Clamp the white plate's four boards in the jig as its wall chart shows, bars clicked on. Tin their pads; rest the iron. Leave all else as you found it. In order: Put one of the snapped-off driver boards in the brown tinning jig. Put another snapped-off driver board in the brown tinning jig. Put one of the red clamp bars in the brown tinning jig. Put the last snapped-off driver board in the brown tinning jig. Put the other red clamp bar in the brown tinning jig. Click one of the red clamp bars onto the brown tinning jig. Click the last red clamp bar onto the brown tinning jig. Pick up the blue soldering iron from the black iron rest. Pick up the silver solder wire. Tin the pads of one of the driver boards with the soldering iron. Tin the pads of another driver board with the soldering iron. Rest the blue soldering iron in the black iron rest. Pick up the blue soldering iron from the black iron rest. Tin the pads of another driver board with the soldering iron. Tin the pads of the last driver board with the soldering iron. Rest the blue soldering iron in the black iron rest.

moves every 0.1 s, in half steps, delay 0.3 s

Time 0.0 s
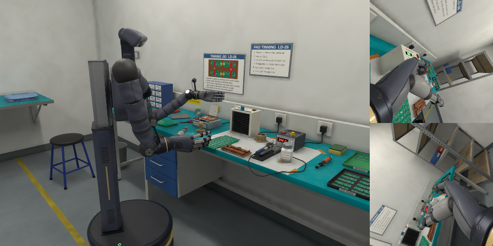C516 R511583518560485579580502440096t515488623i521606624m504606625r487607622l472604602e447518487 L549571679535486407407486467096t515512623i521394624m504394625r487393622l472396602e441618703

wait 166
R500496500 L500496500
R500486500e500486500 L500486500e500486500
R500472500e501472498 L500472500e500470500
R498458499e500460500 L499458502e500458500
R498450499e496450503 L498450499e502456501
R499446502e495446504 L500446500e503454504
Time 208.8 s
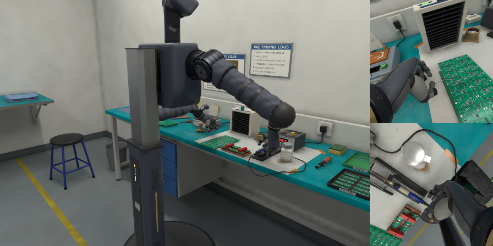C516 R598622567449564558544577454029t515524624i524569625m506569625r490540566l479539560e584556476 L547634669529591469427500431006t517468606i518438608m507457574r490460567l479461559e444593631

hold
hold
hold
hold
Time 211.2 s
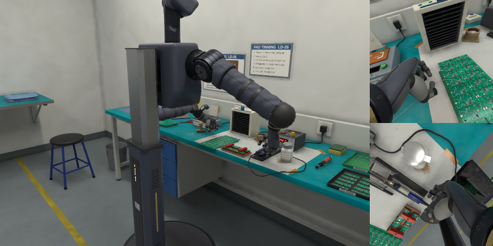C516 R598622567449564558544577454029t515524624i524569625m506569625r490540566l479539560e584556476 L547634669529591469427500431006t517468606i518438608m507457574r490460567l479461559e444593631

hold
hold
hold
hold
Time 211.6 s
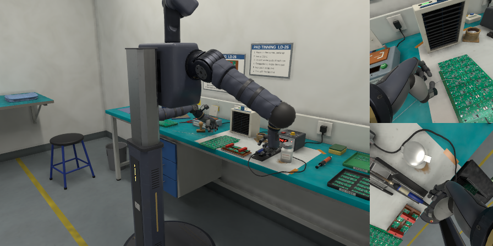C516 R598622567449564558544577454029t515524624i524569625m506569625r490540566l479539560e584556476 L547634669529591469427500431006t517468606i518438608m507457574r490460567l479461559e444593631

hold
hold
hold
hold
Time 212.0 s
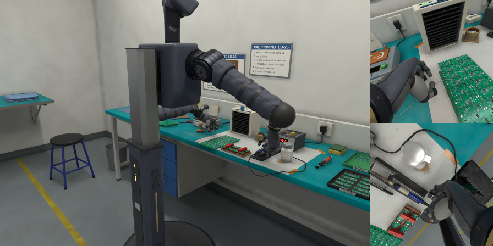C516 R598622567449564558544577454029t515524624i524569625m506569625r490540566l479539560e584556476 L547634669529591469427500431006t517468606i518438608m507457574r490460567l479461559e444593631

hold
hold
hold
hold
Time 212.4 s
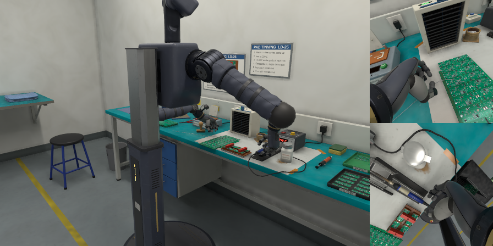C516 R598622567449564558544577454029t515524624i524569625m506569625r490540566l479539560e584556476 L547634669529591469427500431006t517468606i518438608m507457574r490460567l479461559e444593631

hold
hold
hold
hold
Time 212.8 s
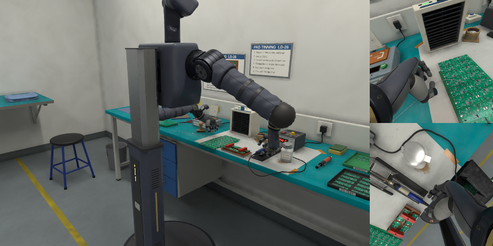C516 R598622567449564558544577454029t515524624i524569625m506569625r490540566l479539560e584556476 L547634669529591469427500431006t517468606i518438608m507457574r490460567l479461559e444593631

hold
hold
hold
hold
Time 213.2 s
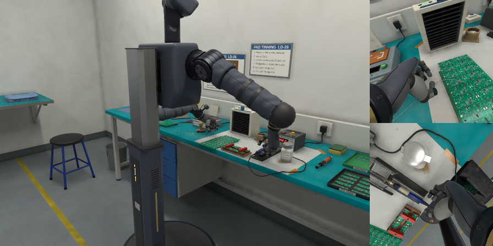C516 R598622567449564558544577454029t515524624i524569625m506569625r490540566l479539560e584556476 L547634669529591469427500431006t517468606i518438608m507457574r490460567l479461559e444593631

hold
hold
hold
hold
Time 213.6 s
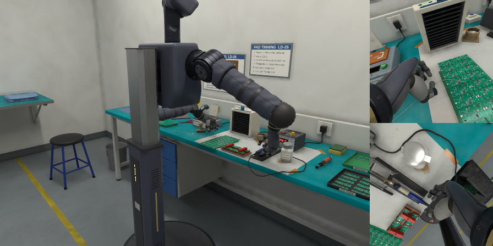C516 R598622567449564558544577454029t515524624i524569625m506569625r490540566l479539560e584556476 L547634669529591469427500431006t517468606i518438608m507457574r490460567l479461559e444593631

hold
hold
hold
hold
